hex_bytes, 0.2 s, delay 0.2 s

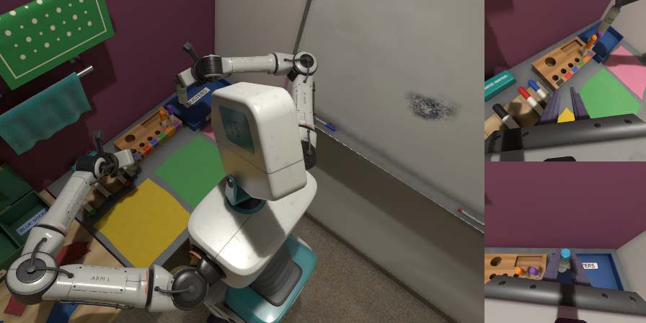R -164 844 883, -48 71 51, 73 0 68, 23. L -305 942 580, 16 78 61, 92 -34 19, 26. Base. Camera 1799, 7 85 53, 100 -8 0

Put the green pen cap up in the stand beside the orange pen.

800800800800800800FFF77E5866E49ED782668CC7800800800
